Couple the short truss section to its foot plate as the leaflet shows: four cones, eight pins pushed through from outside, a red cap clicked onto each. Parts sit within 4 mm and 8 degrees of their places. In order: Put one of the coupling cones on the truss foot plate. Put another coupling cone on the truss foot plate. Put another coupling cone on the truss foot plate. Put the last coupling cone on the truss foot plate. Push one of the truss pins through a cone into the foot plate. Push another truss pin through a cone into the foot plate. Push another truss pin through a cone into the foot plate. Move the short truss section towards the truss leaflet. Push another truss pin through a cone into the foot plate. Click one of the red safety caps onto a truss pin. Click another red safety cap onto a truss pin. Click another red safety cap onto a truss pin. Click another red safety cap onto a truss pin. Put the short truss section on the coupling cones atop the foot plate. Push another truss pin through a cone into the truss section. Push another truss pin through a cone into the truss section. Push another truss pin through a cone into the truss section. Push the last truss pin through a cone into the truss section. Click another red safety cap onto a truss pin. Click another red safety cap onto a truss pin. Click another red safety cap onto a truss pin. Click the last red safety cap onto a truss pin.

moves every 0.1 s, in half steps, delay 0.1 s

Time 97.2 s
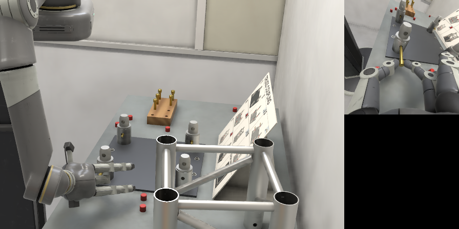C524 R451678533529549582595474481009t500482675i530605672m500514677r470602673e412552506

R502500513
R501500510m500467483r500499500
R500500509
R501500510r500498501
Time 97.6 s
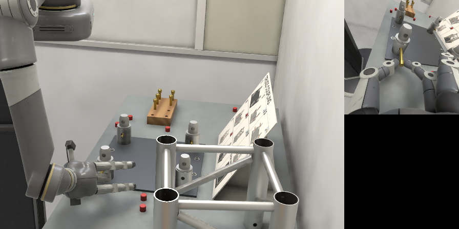C524 R451678535529549582595474481009t500482675i530605672m500515677r470601674e412552506

R501500510r500496502
hold
hold
hold
R502498513
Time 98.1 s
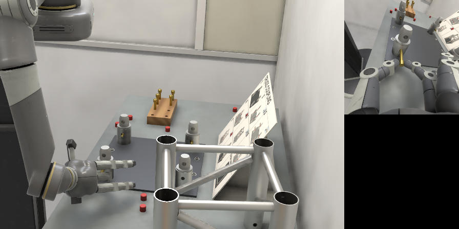C524 R452678537529548582595474481009t500482675i530605672m500515677r470597676e412551506

R503498524
R504500530
R503500527t500516493i500502499m500475488r500499500
R504500525t500506498i500501500m500491497
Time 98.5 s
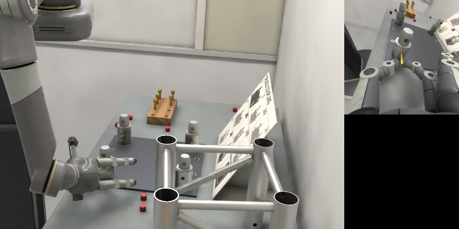C524 R452678541529548582595474481009t500482675i530605672m500515677r470597676e412550506

R505498521t500499500m500501500r500501500
R502498513t500498500m500502500r500501500
Rt500497500m500502500
Rt500496500m500503500
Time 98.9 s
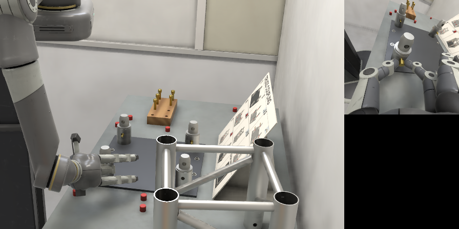C524 R453678545529549582595474481014t500481675i530605672m500517678r470598676e412549506

Rt500494500i500509494m500505500r500513492
R499500493t500496500i500514489m500505500r500520487
R497500485i500511492r500520487
R495500479i500509493r500515489
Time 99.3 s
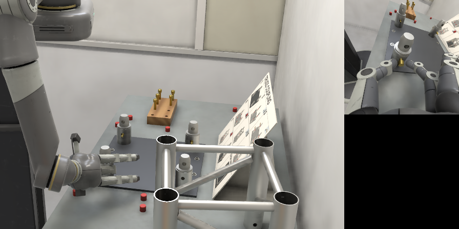C524 R453678544529549582595474481023t500475675i530612668m500522678r470608670e412549506

R496502477t500503500i500509492m500496500r500510492
R497500485t500510500m500490500
R499500493t500505499i500503498m500490497r500500499
R499500497t500501501i500504496m500498500r500500499
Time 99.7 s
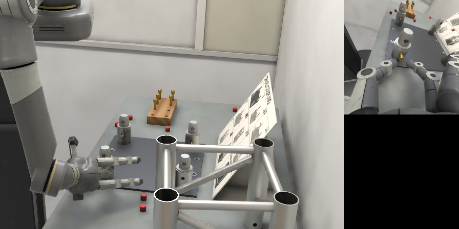C524 R452678540529548582595474481018t500478675i530621660m500519678r470624657e412550506

Rt500503501m500498501r500501499
R501500503
R502500505t500504500i500501499
R502500508t500510496i500497503m500485494r500496503
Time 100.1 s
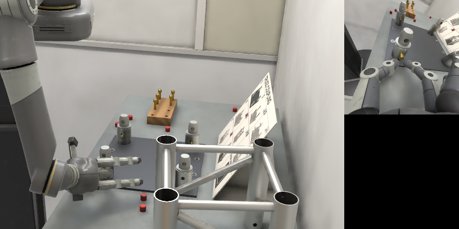C524 R452678540529548582595474481009t500482676i530624657m500515678r470625656e412550506

R501500510t500502500i500501500m500499500r500499500
R500500512r500501499
R500498512i500501499
hold
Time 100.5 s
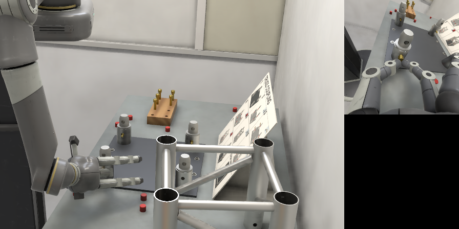C524 R452678542529548582595474481001t500486675i530625657m500511677r470623658e412550506

R501500503
hold
Rt500499500i500503497
hold
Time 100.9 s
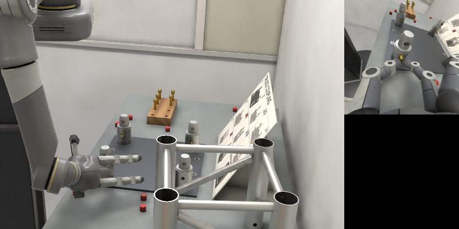C524 R452678543529549582595474481004t500485676i530623659m500512678r470625656e412550506

hold
hold
R501500503
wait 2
R499498490t500495501m500505500
R499494477500498500500t500485500m500513500
